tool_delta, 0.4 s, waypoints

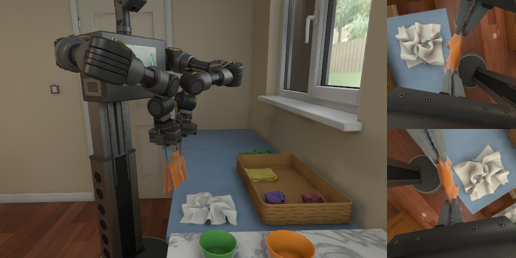R -101 305 836, 6 99 13, 91 0 -41, 4. L -59 306 929, -11 96 -25, -91 0 40, 4. Base. Camera 1299, 0 22 98, 100 2 0

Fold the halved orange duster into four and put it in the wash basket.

R501500500500500499496 L498500500500500500502 B502500454
